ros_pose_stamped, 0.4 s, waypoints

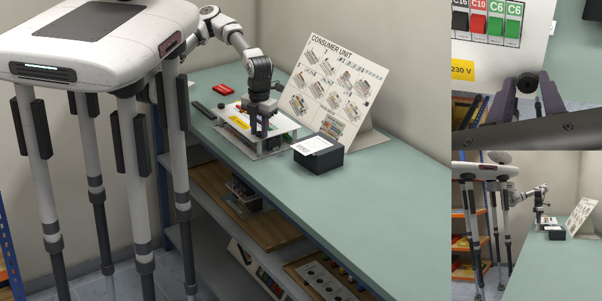R 317 -349 93, -1 0 -100, -32 -95 0, 31. Base. Camera -1425 -893 1077, 81 31 -50, 34 -94 -3
pose: {position: {x: 0.3174, y: -0.3493, z: 0.0927}, orientation: {x: 0.987, y: -0.163, z: -0.002, w: 0.001}}
gripper: {position: 0.0313}
base: {forward: 0.0000, left: 0.0000, turn_left: 0.000}

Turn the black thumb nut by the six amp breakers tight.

pose: {position: {x: 0.3176, y: -0.3492, z: 0.0924}, orientation: {x: 0.994, y: 0.111, z: -0.001, w: 0.002}}
gripper: {position: 0.0143}
base: {forward: -0.0001, left: -0.0001, turn_left: 0.000}
